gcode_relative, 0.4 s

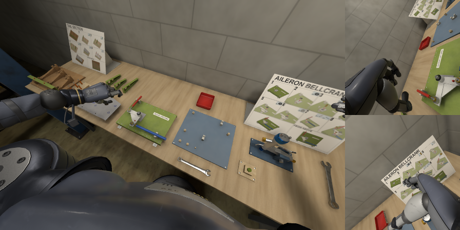R 462 -384 359, 58 69 -43, 63 -72 -29, 96, tips 15 -12 123, 21 106 124, 4 106 125, -13 107 122, -28 104 102. L 411 401 182, 57 -10 -82, -49 76 -43, 25, tips 17 -19 107, 16 -74 108, 6 -43 74, -10 -41 66, -21 -39 59. Base. Head 17 56. Camera 118 21 612, 54 16 -83, 29 -96 0

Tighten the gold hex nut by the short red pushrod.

M2
